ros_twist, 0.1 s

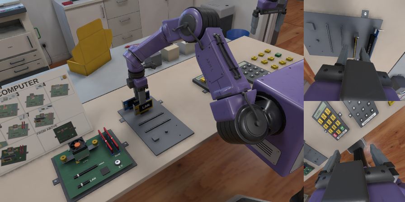R 421 -230 319, 0 0 -100, -39 -92 0, 94. L 557 327 97, 0 0 -100, 100 1 0, 38. Base. Camera -205 612 718, 72 -32 -62, -46 -88 -8

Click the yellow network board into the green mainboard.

right_twist: {linear: {x: 0.000, y: 0.000, z: 0.000}, angular: {x: 0.00, y: 0.00, z: 0.00}}
right_gripper: {position: 0.094}
left_twist: {linear: {x: 0.015, y: -0.012, z: -0.008}, angular: {x: 0.02, y: 0.04, z: 0.06}}
left_gripper: {position: 0.038}
cmd_vel: {linear: {x: 0.000, y: 0.000}, angular: {z: 0.00}}
